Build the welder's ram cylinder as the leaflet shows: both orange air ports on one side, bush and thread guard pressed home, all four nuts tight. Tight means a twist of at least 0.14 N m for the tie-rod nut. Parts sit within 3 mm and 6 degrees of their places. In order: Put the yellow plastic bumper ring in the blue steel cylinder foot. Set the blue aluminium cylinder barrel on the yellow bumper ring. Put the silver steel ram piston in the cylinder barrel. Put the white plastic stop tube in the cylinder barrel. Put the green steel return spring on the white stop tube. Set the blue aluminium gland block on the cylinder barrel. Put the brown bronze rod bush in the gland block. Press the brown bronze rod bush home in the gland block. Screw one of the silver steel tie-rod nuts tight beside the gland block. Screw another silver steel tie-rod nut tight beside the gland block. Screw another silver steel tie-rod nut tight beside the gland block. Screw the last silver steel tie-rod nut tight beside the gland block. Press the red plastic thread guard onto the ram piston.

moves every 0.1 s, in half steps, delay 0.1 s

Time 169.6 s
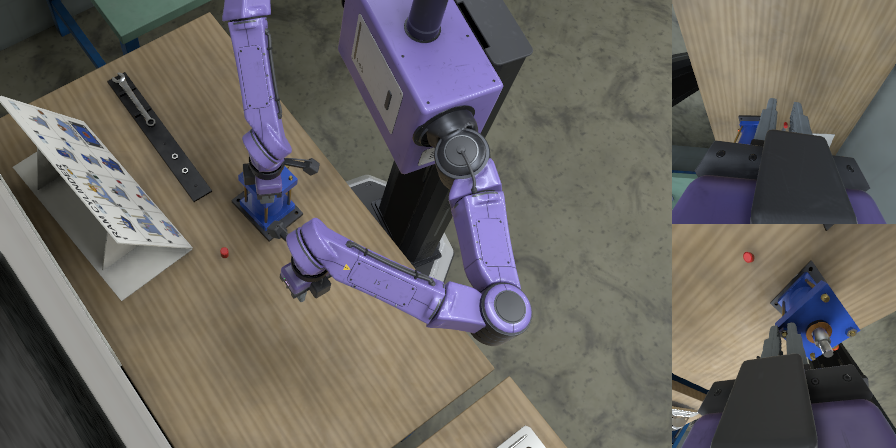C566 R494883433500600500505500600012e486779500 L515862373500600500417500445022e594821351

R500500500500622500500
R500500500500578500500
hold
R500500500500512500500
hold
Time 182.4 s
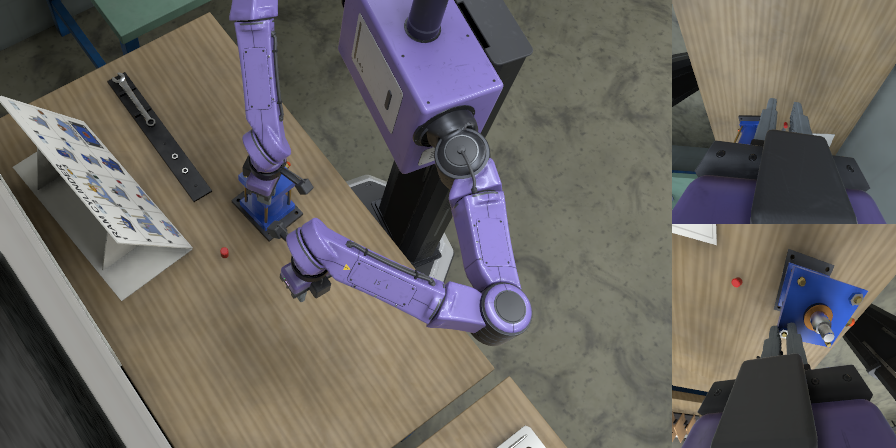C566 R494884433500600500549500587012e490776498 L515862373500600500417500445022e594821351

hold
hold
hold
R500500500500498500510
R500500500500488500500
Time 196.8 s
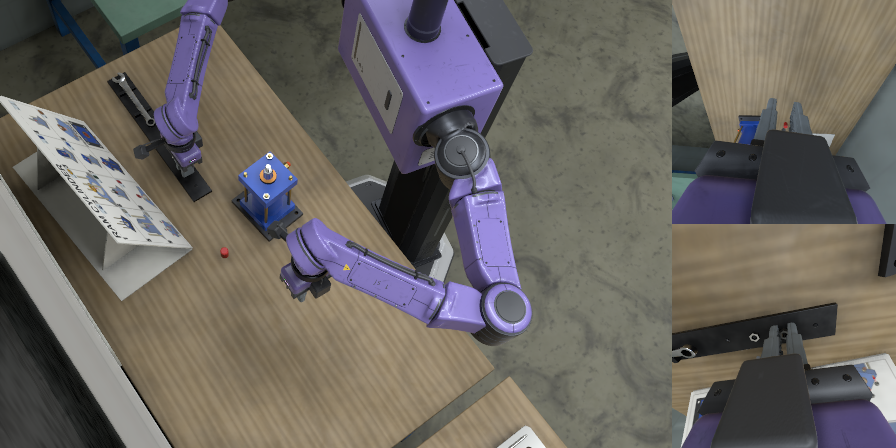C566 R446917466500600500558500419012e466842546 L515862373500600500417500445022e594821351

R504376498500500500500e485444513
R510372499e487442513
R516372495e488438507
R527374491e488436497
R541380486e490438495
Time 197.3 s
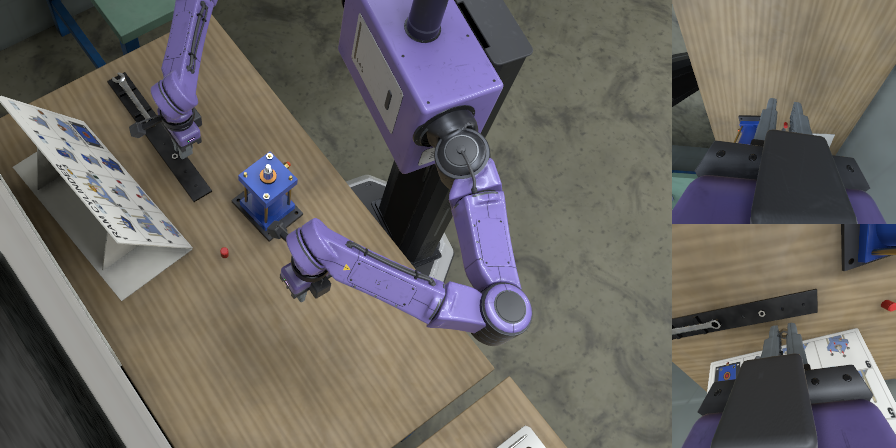C566 R448892465500600499558499419012e464830548 L515862373500600500417500445022e594821351

R553388483502494500500e493442490
R563404480502466500500e493454482
R567424478502432500500e495470478 Le500502500
R575442476502398498500e496488470
R584454473502376498500e498504464
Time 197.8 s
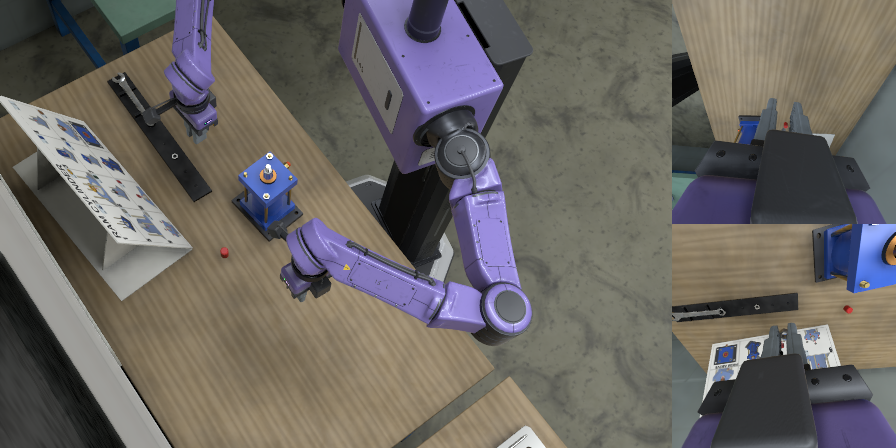C566 R459872462499600500575500433012e462822545 L515862373500600500417500445022e594822351

R598468467500364498500e499514454 Le500496500
R610480464500360500500e499520446
R623490459500358500500e502530434
R633496455500358500500e507534420
R635500454500360500500e513540411
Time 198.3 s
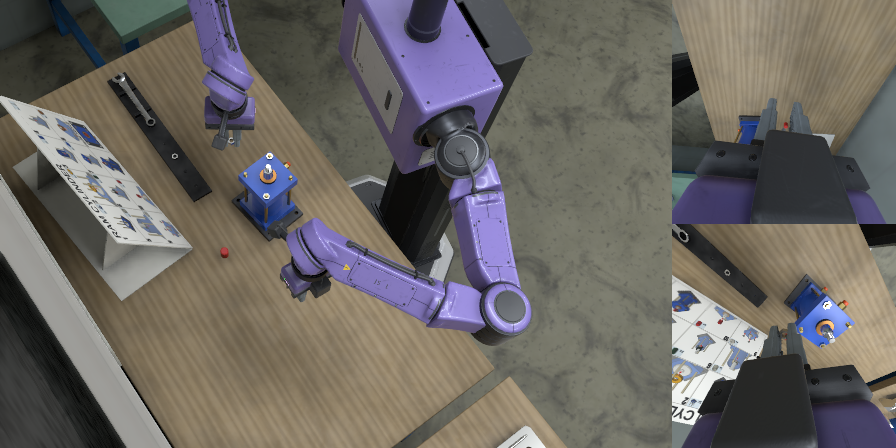C566 R480866454500600500597500523012e462826533 L515862374500600500417500445022e594822351

R633506457500366500500e519544409
R612520464500382500500e525552419
R588534473500406498500e528560437
R557550481500440498500
R535556490
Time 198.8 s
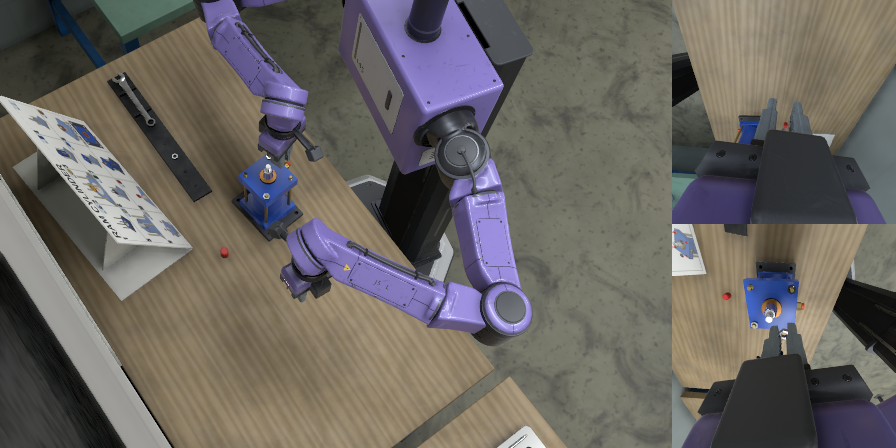C566 R503870446500600500547500588012e467836518 L515862373500600500417500445022e594821351

R516544495
hold
hold
hold
hold
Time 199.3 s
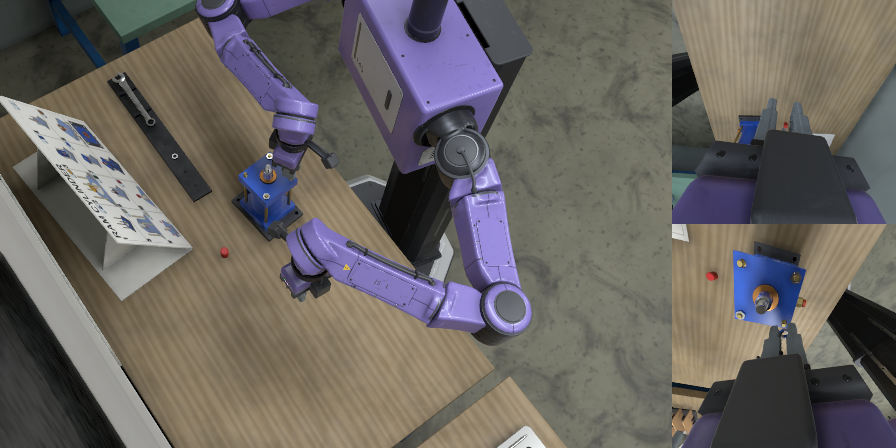C566 R507877445500600500540500592012e468841517 L515862373500600500416500445022e594821351

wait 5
R500502500
R500506500
R500510500
R500512500
R500514500
R500514500
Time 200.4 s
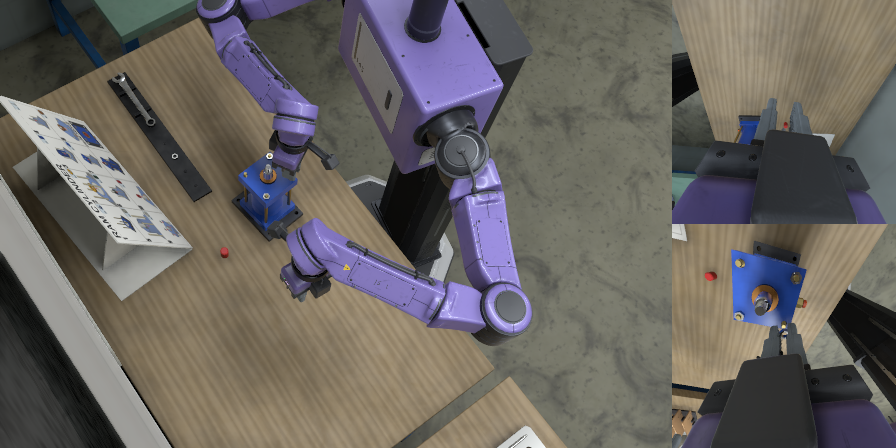C566 R507878445500600500540500592012e469842517 L515862373500600500417500445022e594821351

R500512502
R500512502
R500512500
R500512500
R500512500
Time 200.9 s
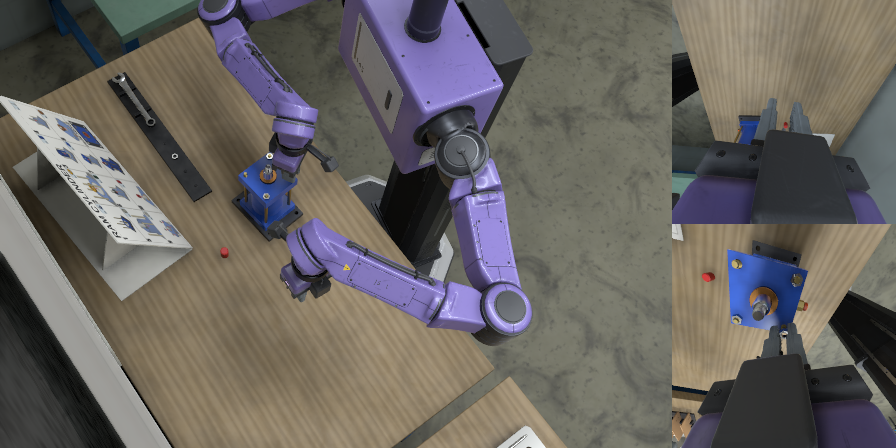C566 R506881445500600500540500592012e469844518 L515862373500600500417500445022e594821351

R500512500
R500510500
hold
R502504502
hold
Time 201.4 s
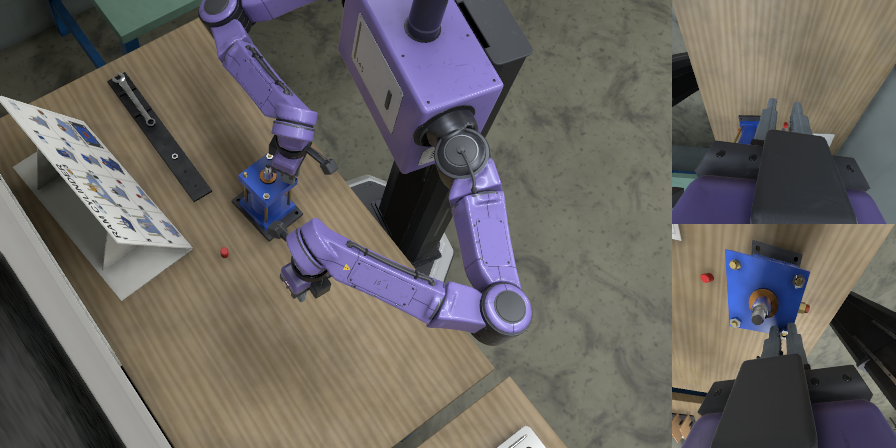C566 R506882445500600500540500592012e470845518 L515862373500600500417500445022e594821351

hold
R500502500
R500502500500504500500
R500500500500526500500e498498500
R500500500500554500500
R500502500500588500500e490476501
R500502500500612500500
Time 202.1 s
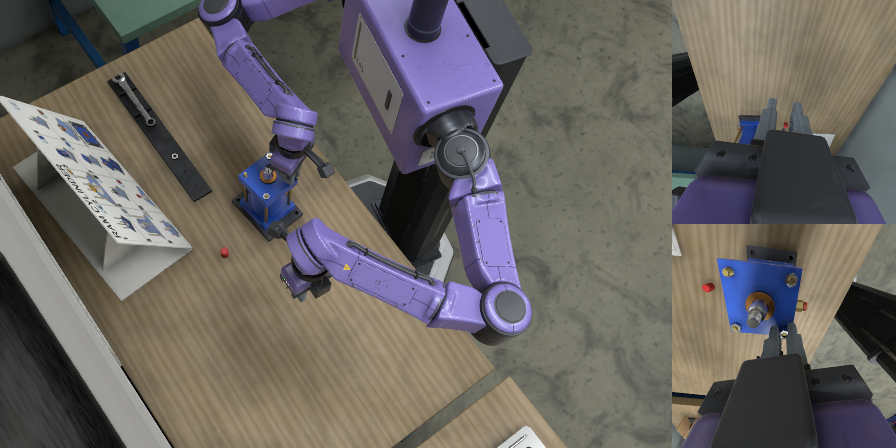C566 R506882445500600500561500579012e469843518 L515862373500600500417500445022e594821351

R500502500500628500500e486458501
R500502500500636500500
R500502500500638500500e488456499
R500502500500638500500
R498502500500638500500e492458498
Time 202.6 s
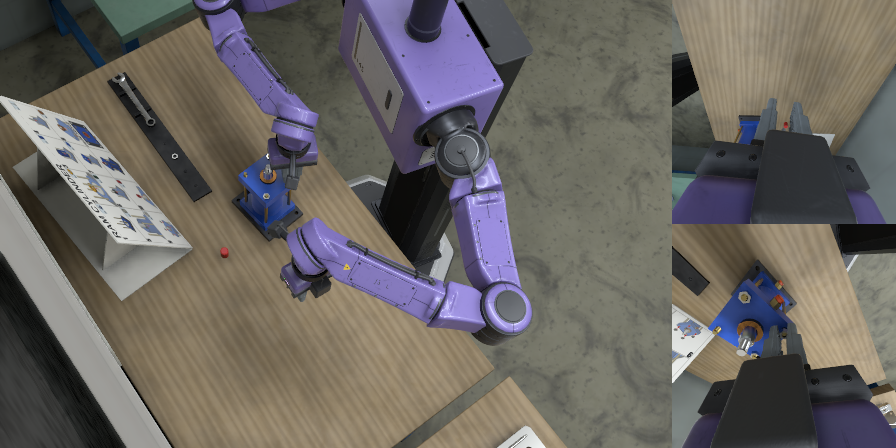C566 R507882445500600500600500498012e466834518 L515862374500600500417500445022e594821351

R498502500500638500500
R498502500500640500500e494454498
R498502500500640500500
R498502500500640500500e496456498
R498502500500638500500
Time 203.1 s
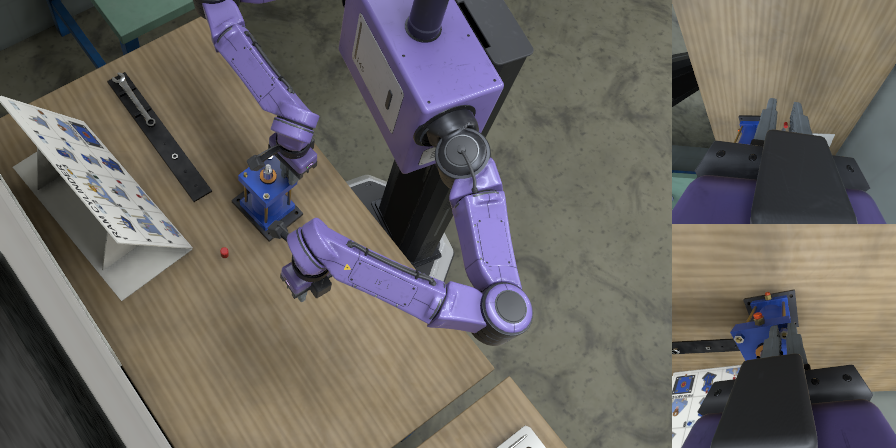C566 R507883445500600499554499416012e464824518 L515862373500600500417500445022e594821351

R496502500500638500500e500452496
R496502500502638500500e503450490
R496502500502638500500
R496502502502638500500e504452492
R496502502502638500500
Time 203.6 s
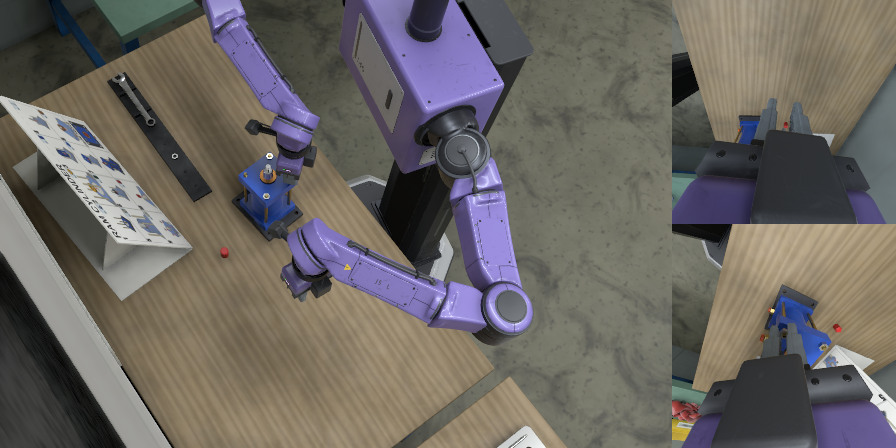C566 R507883444500600499460500408012e465814516 L515862373500600500417500445022e594821351

R496502502502640500500e508450492
R498502502500640500500e511452491
R498502502500638500500
R498502502500638500500e515448489
R498502502502638500500
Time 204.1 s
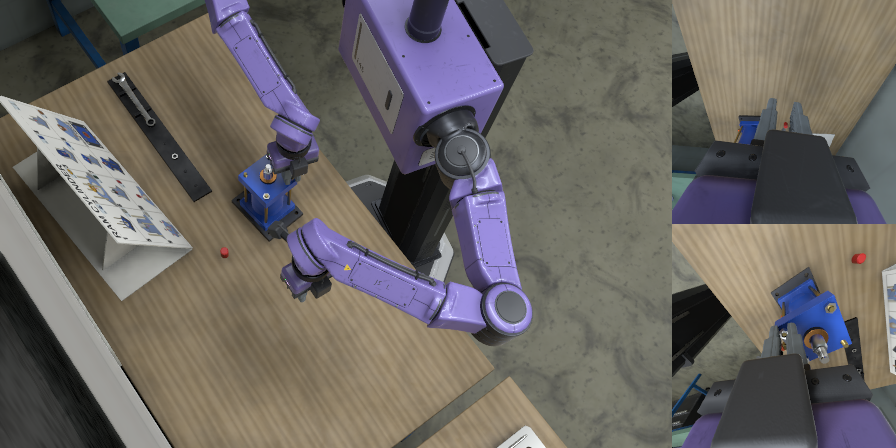C566 R507883444500600499402500482012e467803515 L515862373500600500417500445022e594821351

R498502502502638500500e519446489
R498502504502638500500e521448489
R500502502500638500500
R500502502500638500500e527446487
R500502502500638500500
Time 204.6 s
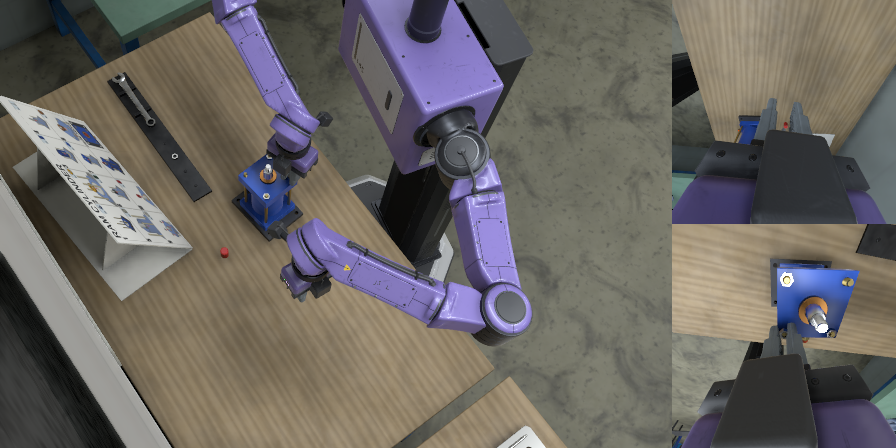C566 R506883444500600500430500572012e471792512 L515862373500600500417500445022e594822351

R500502502500638500500e531448486
R500502502500638500500
R500502502500632500500e537450484
R500502502500596500500
R500502502500554500500
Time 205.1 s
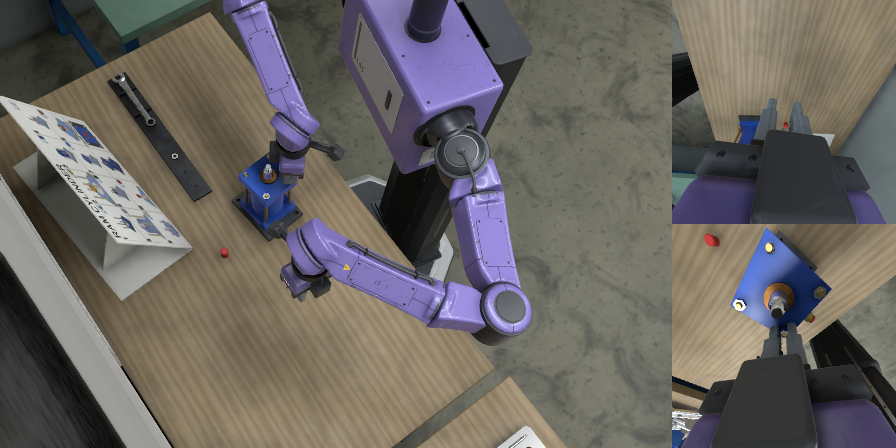C566 R506883445500600500515500599012e478782509 L515862373500600500417500445022e594821351

hold
hold
hold
hold
R500502500500496500510
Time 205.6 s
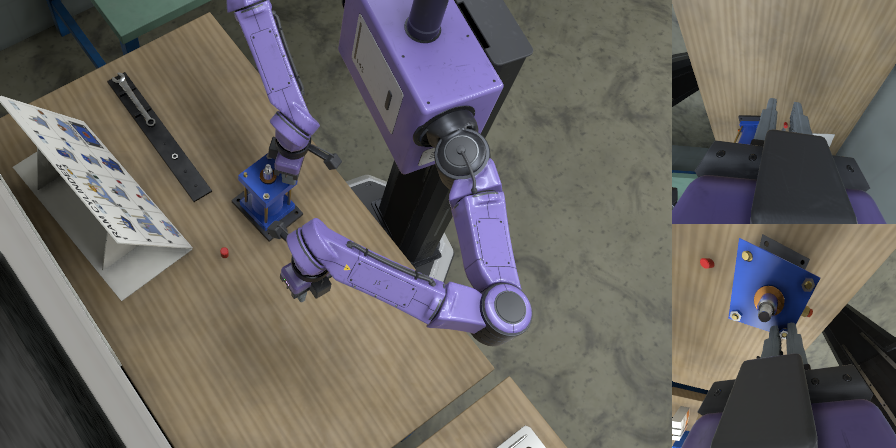C566 R506883445500600500525500597012e479780509 L515862373500600500417500445022e594822351

R500502500500486500500
R500500500500448500500
R502498500500406500500e467540514
R502500500500372500500
R500500500500358500500e457564518
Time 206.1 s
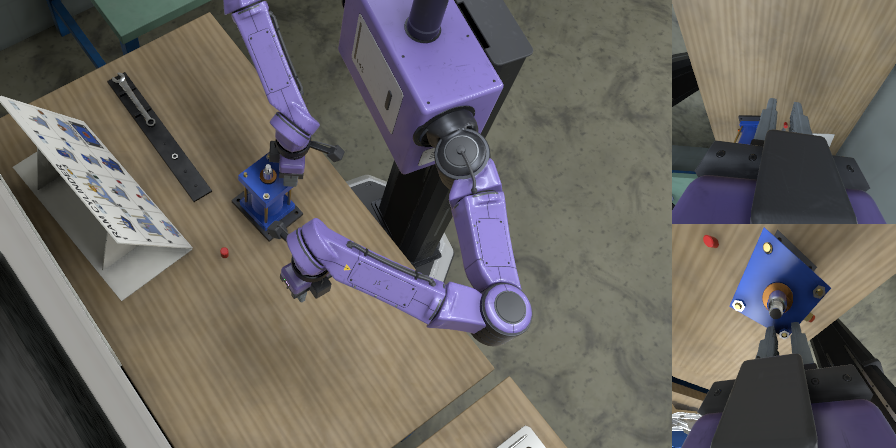C566 R507883445500600500483500599022e475785510 L515862373500600500417500445022e594821351

R498500500500354500500
R498500500500354500500e467562516
R500500500500354500500e471562514
R500500500500354502500e473564515
R500500500500354502500
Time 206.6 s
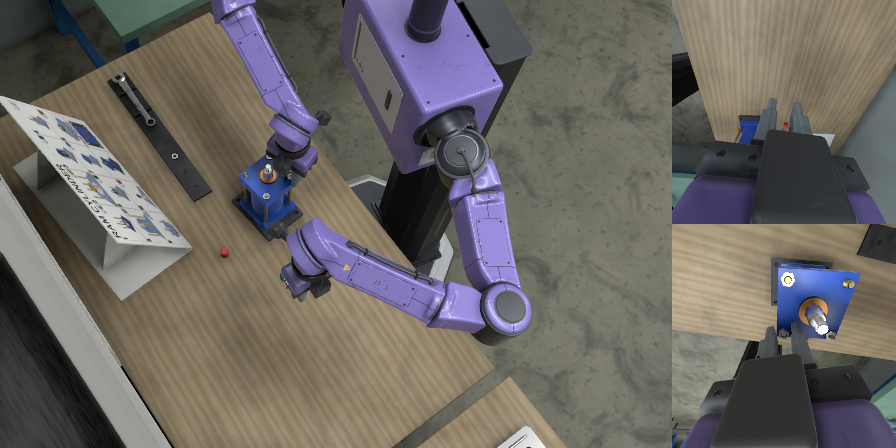C566 R506883445500600500407501536022e469798514 L515862373500600500417500445022e594821351

R500502500500354502500e481558509
R500502500500354500500
R500500500500352500500e485556511
R500500500500352500500e490558507
R500500502500352502500
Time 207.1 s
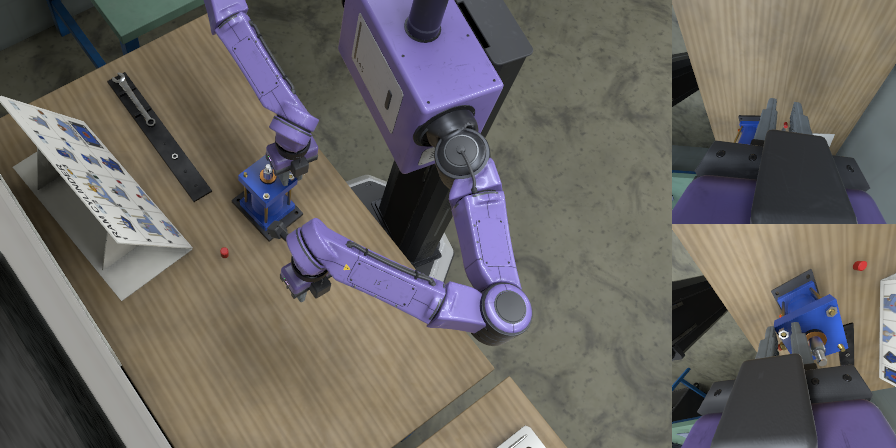C566 R506883445501600500422500438022e465809516 L515862373500600500416500445022e594821351

R500500502500354502500e494558506
R500500500500354502500
R500500500500354500500e498554504
R500502500500354500500e500552504
R500502502500354500500e500554508
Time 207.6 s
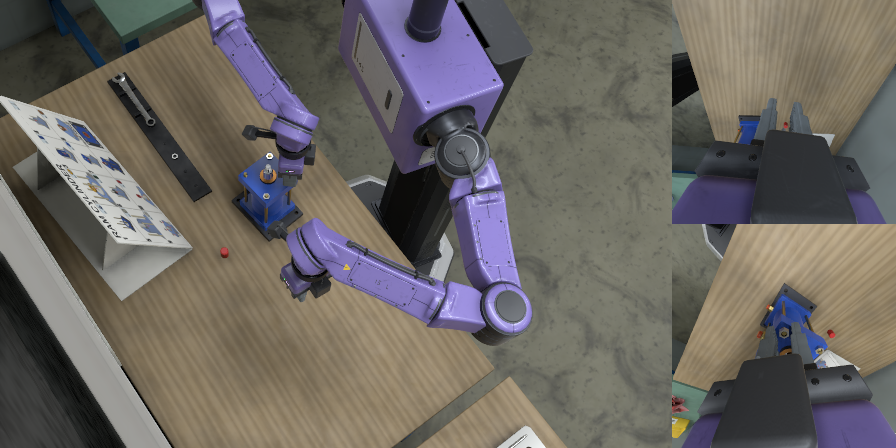C566 R506883445500600500514500401022e464820517 L515862373500600500417500445022e594822351

R500500500500352500500e502554506
R500500500500352500500
R500500500500352500500e506550502
R500500500498354500500e508552504
R500500500498358500500e510554505
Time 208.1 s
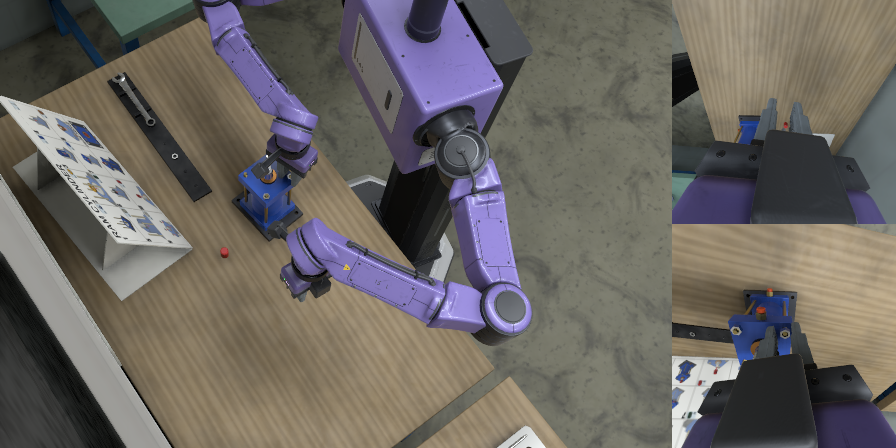C566 R506883445500600500592500462022e465831518 L515862373500600500417500445022e594821351

R500500500498374502500
R500500500500398502500e508536500
R502498500500434502500
R502498500500470500478
R500498500500514500500
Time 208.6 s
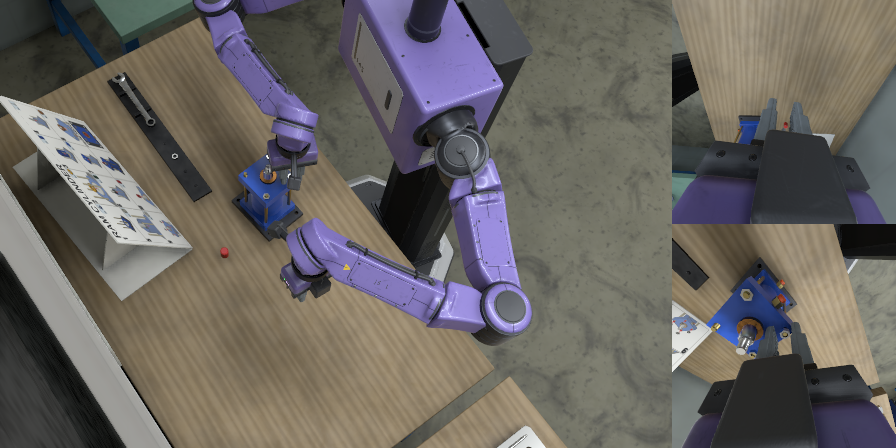C566 R506883445500600500596500527020e467837518 L515862373500600500417500445022e594821351

R500498502500550500500
R498500502500588500500e492466500
R498500502500614500500e492462500
R498500502500630500500
R498500502500638500500e492454500
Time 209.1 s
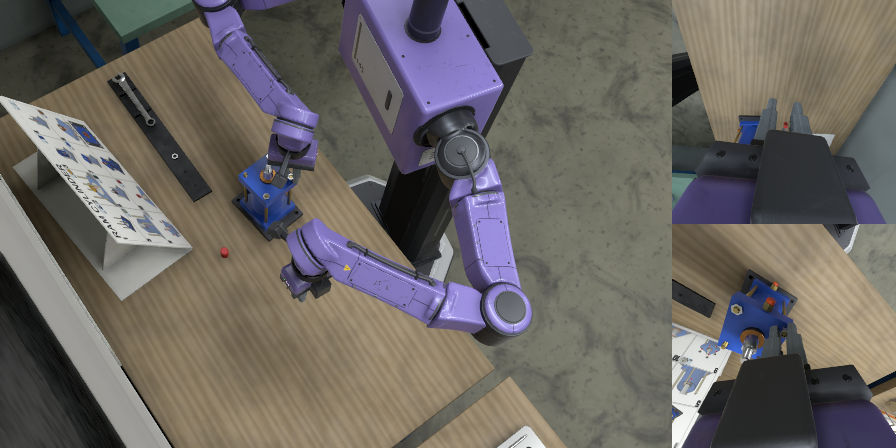C566 R507883445500600500595500470012e465831518 L515862373500600500417500445022e594821351

R498500500500640500500
R498500502500640500500e496452496
R498500502500640500500
R498500502500640500500e498452496
R498500502500640500500
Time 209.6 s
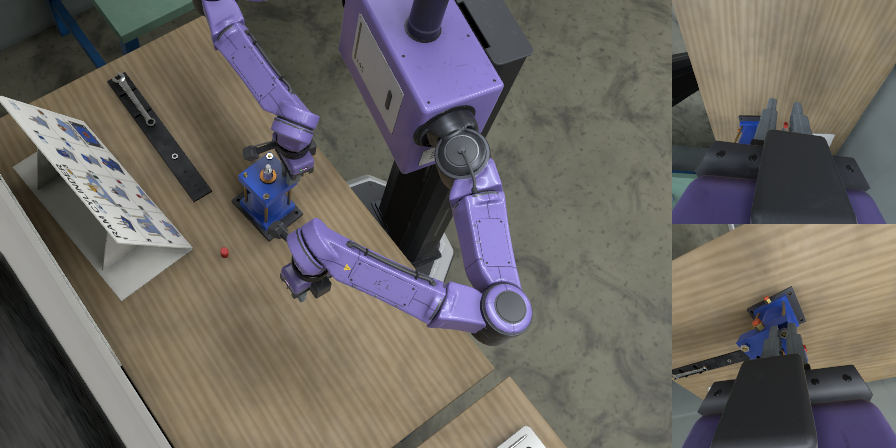C566 R507883445500600500528500404012e464821517 L515862373500600500417500445022e594821351

R498500502500640500500e502454494
R498500502500640500500
R498500502500640498500e504452496
R498500502500640498500e506452494
R498500502500640500500
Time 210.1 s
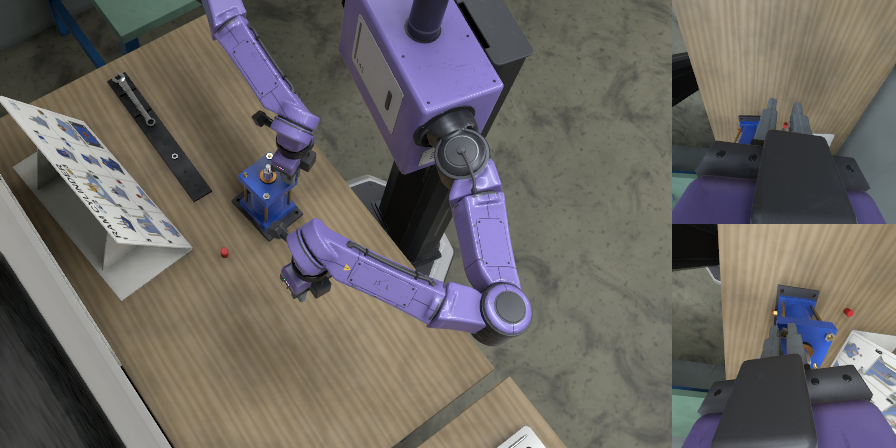C566 R507883445500600499436500423012e465811516 L515862373500600500417500445022e594821351

R498500502500638500500e510448493
R498500502502638500500
R498500502500638500500e515450491
R498500502500640500500
R498500502500640500500e519448489
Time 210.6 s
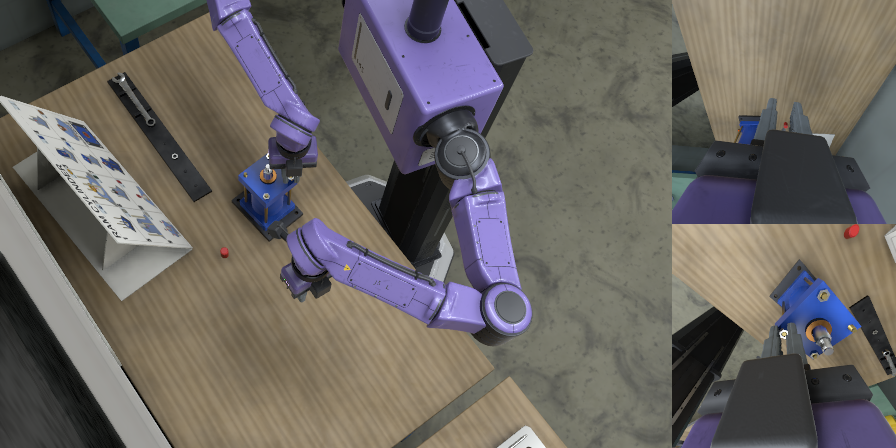C566 R507883445500600499401500510012e468800514 L515862373500600500417500445022e594821351

R498500502500640498500
R498500502500640498500e525446489
R498500502500638500500e529444486
R498500502502638500500
R498500502502638500500e537444482
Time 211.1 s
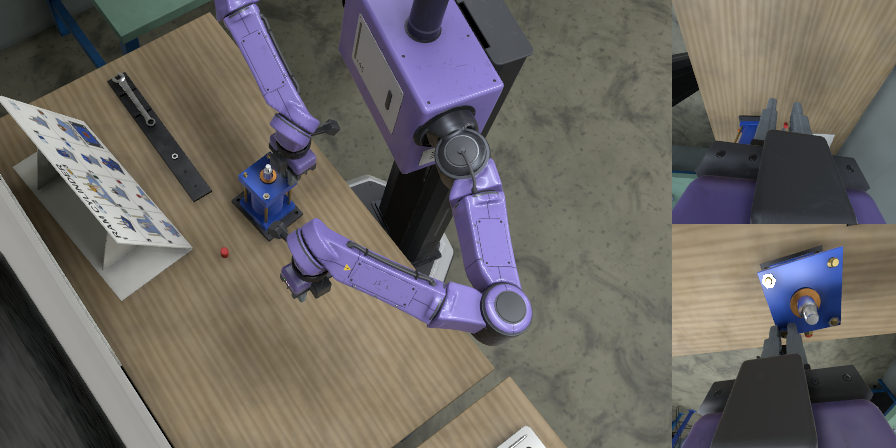C566 R507883445500600499453501588012e473789511 L515862373500600500417500445022e594821351

R498500502500640500500
R498500502500632500500e541448482
R498500502500596500500
hold
hold
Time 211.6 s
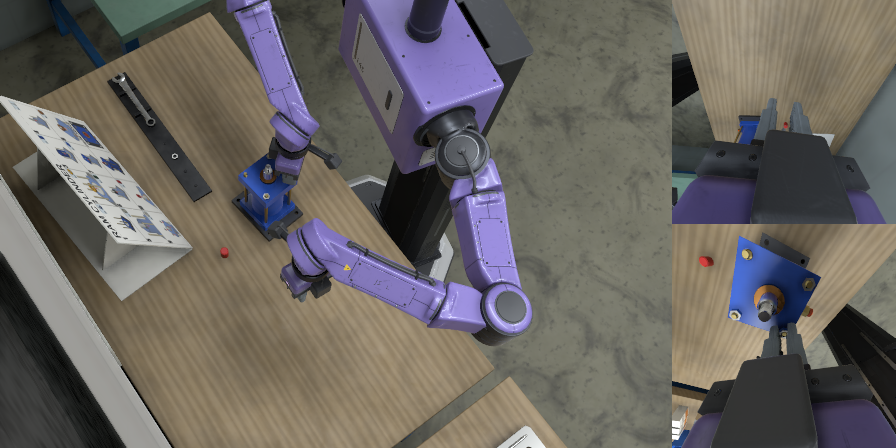C566 R507883445500600500530500595012e480780508 L515862373500600500417500445022e594821351

hold
hold
hold
R498500502500498500510
R498500502500488500500
R500500500500450500500e484522507
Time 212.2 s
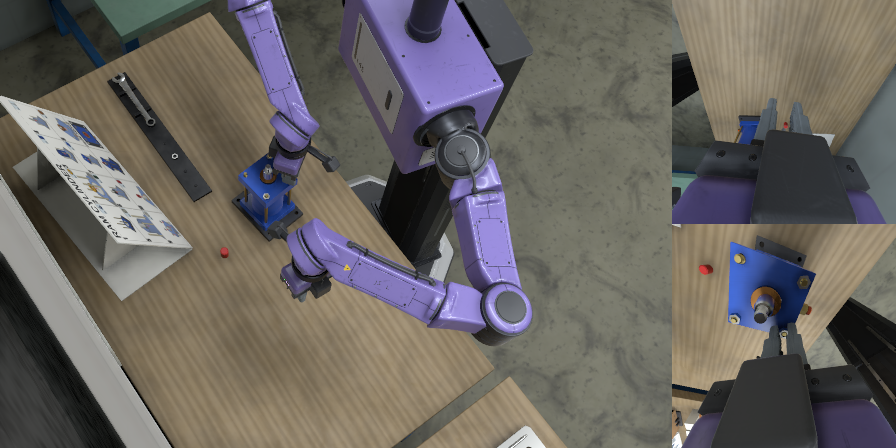C566 R506883445500600499532500595022e480780508 L515862373500600500417500445022e594821351

R500500500500406502500e469540512
R502500498500374502500
R500500500500358502500e459560516
R500500500500354500500
R500500500500354500500e463566516
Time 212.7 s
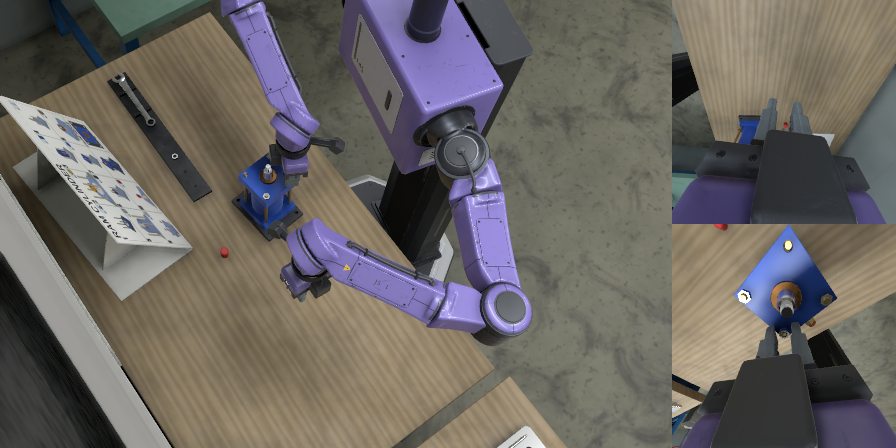C566 R506883445500600500462500593022e473789511 L515862373500600500417500445022e594821351

R500500500500354500500
R500500502500354502500e473562513
R500500500500354502500e477560511
R500500500500352502500
R500500500500354500500e483558509
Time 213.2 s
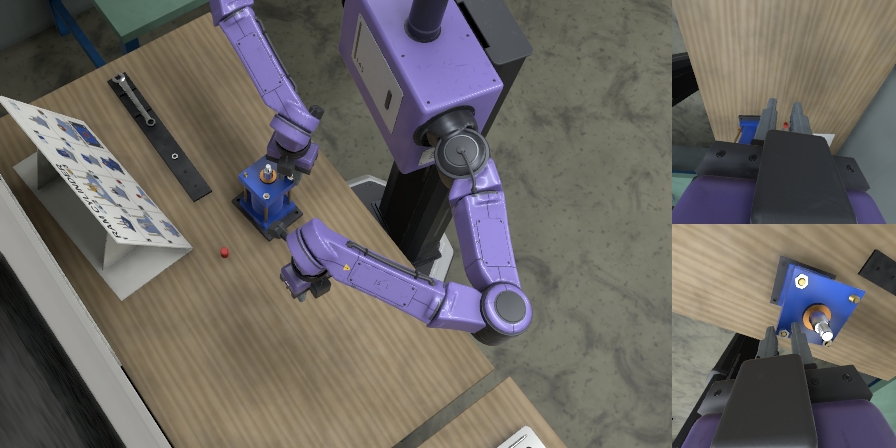C566 R506883445500600499401500515022e467801514 L515862373500600500416500445022e594821351

R500500500500354500500e485558509
R500500500500354500500e487558509
R498500502500352502500e489558509
R500500500500352502500
R500500500500352502500e494554508
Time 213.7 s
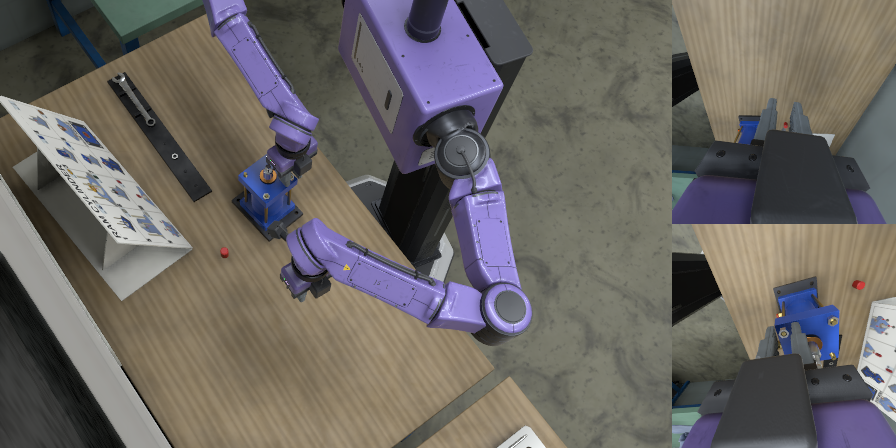C566 R506883445500600500437500422022e465813516 L515862373500600500417500445022e594821351

R500500500500354502500
R500502500500354500500e498554506
R500500500500354500500e500554506
R500500500500354500500
R500500500500354500500e504554504
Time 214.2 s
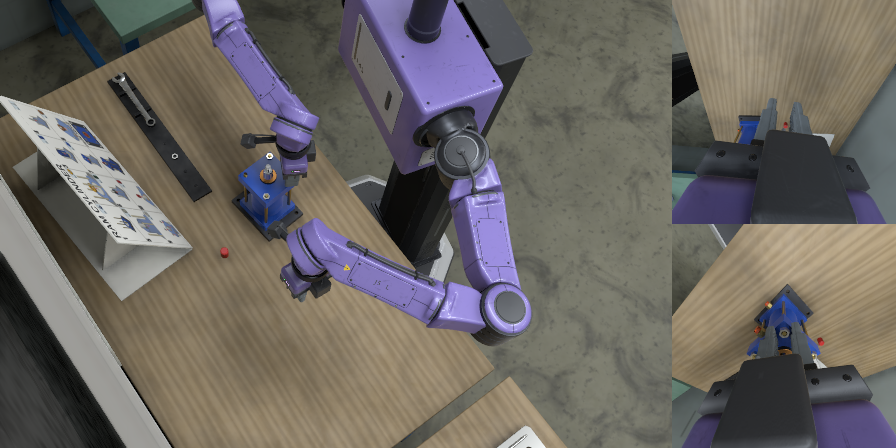C566 R506883445500600500535500406022e464823517 L515862373500600500417500445022e594821351

R500502502500352502500
R500500500500352500500e508558502
R500500500500356500500
R500500500500374500500
R500500500498398500500e508536502
